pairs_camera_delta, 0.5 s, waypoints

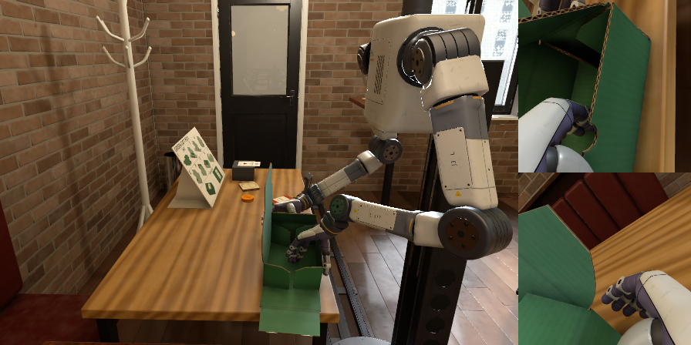R 69 176 1164, -19 54 -82, -98 -6 18, 82, tips 12 -4 124, 21 94 126, 4 94 125, -12 95 122, -28 96 107. L 154 276 1011, -13 99 6, 65 13 -75, 96, tips 15 8 123, 21 -108 123, 4 -105 125, -12 -106 122, -29 -104 102. Base. Camera 1413, 0 -95 -33

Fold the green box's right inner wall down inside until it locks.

R: position x=+8 y=+1 z=-2 rotation rx=+1.6 ry=+14.8 rz=+6.3 grip=-49 thumb thumb_x=+5 thumb_y=+37 thumb_z=-2 index index_x=+0 index_y=-19 index_z=+0 middle middle_x=+0 middle_y=-11 middle_z=-1 ring ring_x=+0 ring_y=-7 ring_z=+0 little little_x=+0 little_y=-7 little_z=+3 | L: position x=+7 y=+19 z=+2 rotation rx=-2.9 ry=+2.3 rz=-4.0 thumb thumb_x=+0 thumb_y=+2 thumb_z=+0 index index_x=+1 index_y=-4 index_z=-2 middle middle_x=+13 middle_y=-14 middle_z=-2 ring ring_x=+0 ring_y=+0 ring_z=+0 little little_x=+0 little_y=+0 little_z=+0 | base forward=+0 left=+0 turn_left=+0.0
